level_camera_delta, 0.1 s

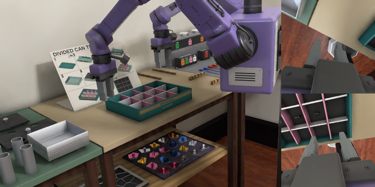R 71 356 1431, 0 100 0, 75 0 66, 50. L -156 371 1105, 0 100 0, 50 0 86, 32. Base. Camera 1335, -3 32 95, 100 9 0

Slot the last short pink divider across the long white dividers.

done
